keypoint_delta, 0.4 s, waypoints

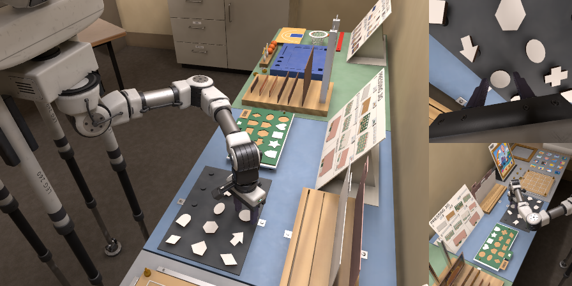R 35 763 606, 0 100 0, -64 0 77, 54. Base. Camera 786, -5 63 78, 100 8 0

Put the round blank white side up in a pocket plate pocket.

R500500500485500518515500482 B500500500
